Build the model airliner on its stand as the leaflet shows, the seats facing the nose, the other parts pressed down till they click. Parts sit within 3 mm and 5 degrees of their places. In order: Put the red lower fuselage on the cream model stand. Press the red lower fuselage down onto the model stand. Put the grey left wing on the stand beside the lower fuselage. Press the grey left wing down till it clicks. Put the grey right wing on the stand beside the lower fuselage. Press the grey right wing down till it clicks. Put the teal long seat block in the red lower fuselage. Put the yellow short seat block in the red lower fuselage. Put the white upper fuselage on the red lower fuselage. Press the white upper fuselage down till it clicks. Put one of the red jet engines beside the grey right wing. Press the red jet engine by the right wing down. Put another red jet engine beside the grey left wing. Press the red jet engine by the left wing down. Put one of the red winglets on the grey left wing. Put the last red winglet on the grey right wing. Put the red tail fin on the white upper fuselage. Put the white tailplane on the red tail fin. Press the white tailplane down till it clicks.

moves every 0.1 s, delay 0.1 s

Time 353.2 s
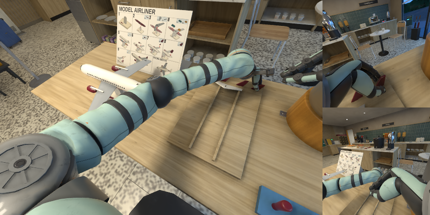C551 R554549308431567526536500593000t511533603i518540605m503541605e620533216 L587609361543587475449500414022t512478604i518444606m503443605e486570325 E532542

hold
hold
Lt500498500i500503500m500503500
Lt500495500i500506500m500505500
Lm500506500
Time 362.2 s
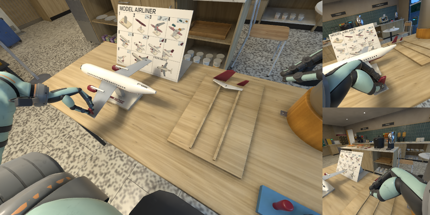C551 R554549309431567526536500593000t511534603i518540605m503541605e621533217 L427584324545586477456499410001t513469604i518457605m503455605e376586256 E532542

Lt503480491i498514493m501507497
L500500499t503475488i498517491m501509496
L500502499m500508496
Ri500501500 L500505499i497517491
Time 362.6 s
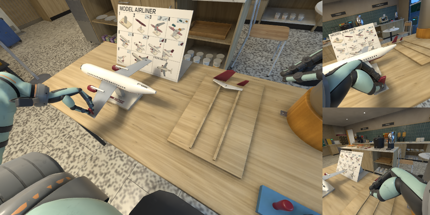C551 R554549309431567526536500593000t511534603i518541605m503541605e621533217 L427585325545586477456500410000t513469604i518458605m504456605e376586256 E532542

L499507499m500508496
L499509500500500500500
L499508500
hold
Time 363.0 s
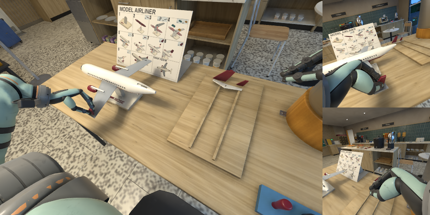C551 R554549309431567526536500593000t511534603i518540605m503541605e621533218 L427586325546586478456500410000t514468604i519458605m503456605e377587256 E532542

L500501499
L500496499
L500495499m501509495
L501495498
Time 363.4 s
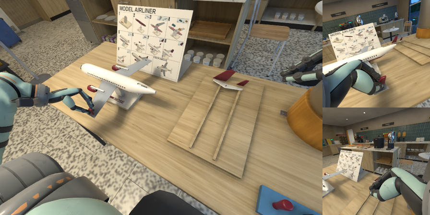C551 R554549309431567526536500593000t511534603i518540605m503541605e621533217 L427585325545586477456499410000t513469604i519458605m503456605e376586255 E532542

L501495498
hold
hold
Lt502487495i498508496m500505497
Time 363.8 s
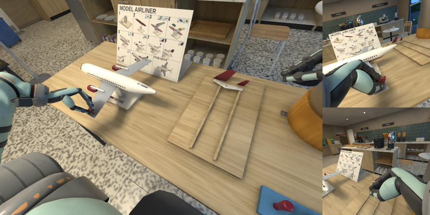C552 R554548309431567526536500593000t511534603i518540605m503541605e621533217 L427584324545586477456499410000t512469604i519458605m504456605e376586255 E532542

Lt501500500i500500501m500501500
Lt500501500i500499500m500499500
Lt500501500i501499500m500498500
Lt501501499i501498499m500498499
Lt501502499i501494500m500497499
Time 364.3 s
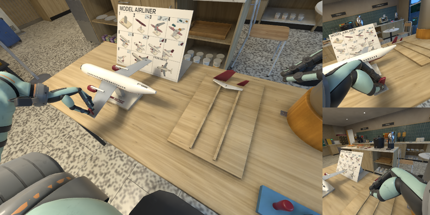C551 R554549309431567526536500593000t511534603i518540605m503541605e621533217 L428584325545586477456500410003t512471604i518457606m503454606e376585255 E532542

Lt501508500i501486499m500491500
Li500486498
Lt500504501i499492499
Lt500500501
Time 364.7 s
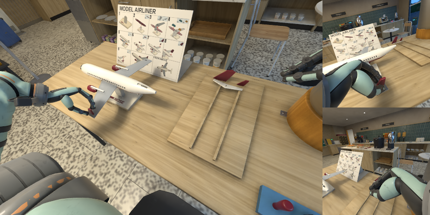C551 R554549309431567526536500593000t511534603i518540605m503541605e621533217 L427584324545586477456500410018t512477604i519446605m503447605e376585256 E532542

L499498499i499501501
L499496499
L498492500e499498505
L496486501
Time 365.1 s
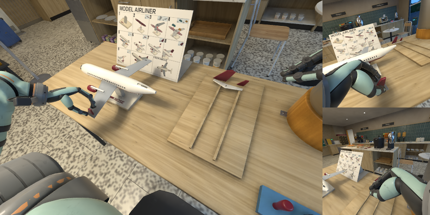C551 R554549309431567526536500593000t511534603i518540605m503541605e621533217 L427583324545586477456500410020t512477605i518444605m503445605e376585256 E532542

L494481502
L493477503
L493476502
L494479501
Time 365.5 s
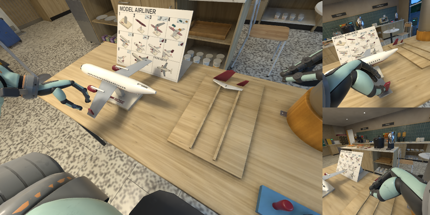C551 R554549309431567526536500593000t511534603i518541605m503541605e621533217 L425576326545586477456500410020t513477605i518445606m503445605e373579258 E532542

L496485501
hold
hold
hold
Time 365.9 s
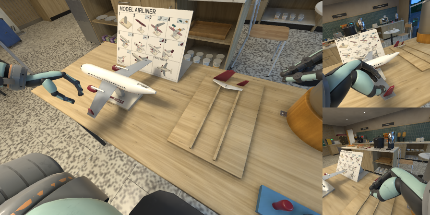C551 R554549309431567526536500593000t511534603i518541605m503541605e621533217 L423570327545586477456499410020t513477605i518445606m503445605e371574260 E532542

L500498498e503508505
Le508518513
Le510522516
Lt500501500i500499500m500499500e511520517
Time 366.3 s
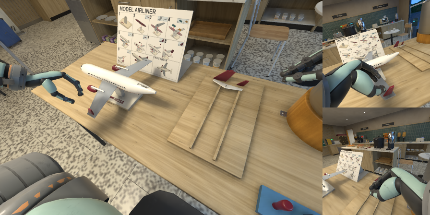C551 R554549309431567526536500593000t511534603i518541605m503541605e621533217 L423570327545586478456500410020t513477605i518445606m503445605e374581264 E532542

L506493501e506509517
L514487503500500501500e500494518
L525486505501501502500e498489522
L535489508502501503500e500488527
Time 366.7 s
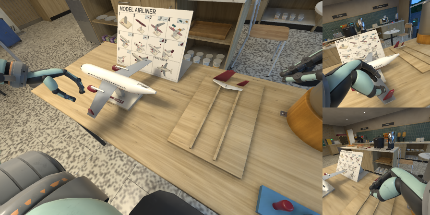C551 R554549309431567526536500593000t511534603i518541605m503541605e621533217 L427567328544587477456499410021t512478605i518444606m503444605e375581272 E532542

Ri500500499 L543492511502500503500e503487533
L549494512502500502500e506485537
L551497512502501502500e509483540
L551498513502501502500e511479540
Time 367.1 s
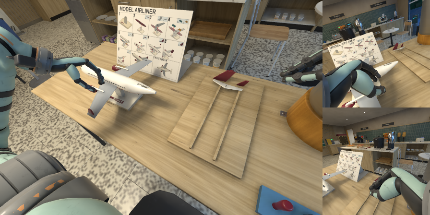C551 R554549309431567526536500593000t511534603i518540605m503541605e621533217 L444565333540589479455499411022t512478605i518444606m503444605e376575284 E532542

L551499513502500502500e512475539
L552500513503500501500e514470537
L552502513503501501500e519465537
L552502512502501502500e522458536
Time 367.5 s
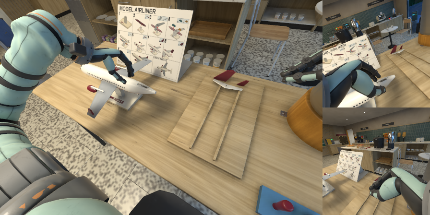C551 R554549309431567526536500593000t511534603i518540605m503541605e621533217 L470565340536591480454499411022t512478605i518444606m503444605e383558306 E532542

L550503512502500501500e527462534
L546503513503500501500e533480535
L546504513503500501500e542505539
L549505513502500501500e551520540
